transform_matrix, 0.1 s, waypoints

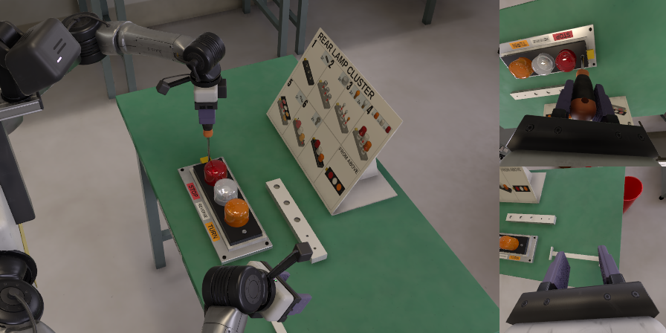R 499 -328 1061, 70 16 -69, 23 -97 0, 48. L 558 223 1031, 0 0 -100, 38 93 0, 31. Base. Camera 171 -854 1979, 30 65 -70, 91 -41 1
right matrix: 0.677 0.226 0.700 0.499 0.154 -0.974 0.165 -0.328 0.719 -0.004 -0.695 1.061; gripper: 0.048
left matrix: -0.927 0.375 -0.002 0.558 0.375 0.927 -0.001 0.223 0.001 -0.002 -1.000 1.031; gripper: 0.031
base: 0.000 0.000 0.000

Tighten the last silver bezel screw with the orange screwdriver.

right matrix: 0.672 0.238 0.701 0.499 0.163 -0.971 0.174 -0.328 0.722 -0.003 -0.692 1.061
left matrix: -0.979 0.205 0.001 0.558 0.205 0.979 0.002 0.223 0.000 0.002 -1.000 1.033; gripper: 0.000
